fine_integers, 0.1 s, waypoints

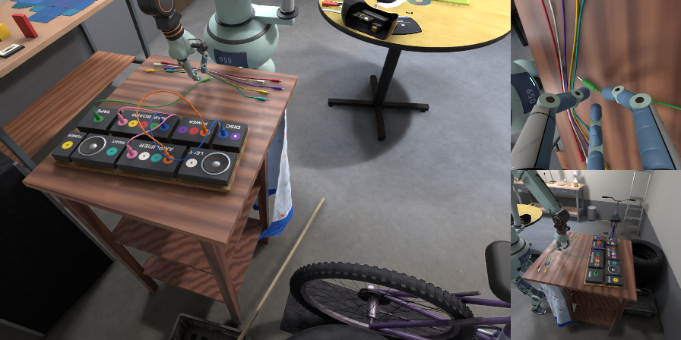R 353 5 915, -20 19 -96, 70 -66 -27, 21, tips 0 -19 147, 16 9 147, -15 9 147. Base. Camera 1146 456 1478, -60 -21 -77, -27 96 -5
35296,494,91534,-26449,-11461,1625,2083,0,-1886,14692,1596,923,14650,-1541,921,14671,0,0,0

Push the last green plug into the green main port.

34542,1320,90534,-26425,-11509,1591,2015,0,-1894,14691,1563,889,14673,-1567,947,14684,5,-2,-3
